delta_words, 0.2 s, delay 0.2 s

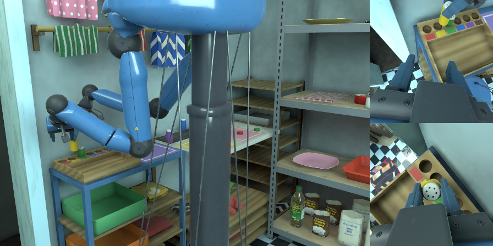R -522 450 1554, -40 91 -12, -29 0 96, 34. L -494 388 1351, -21 71 68, 95 0 30, 60. Base. Camera 1323, 0 24 97, 100 1 0

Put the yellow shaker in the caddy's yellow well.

R left 15 down 31 away 5 tipaway 0 close 34 L up 1 B500500500
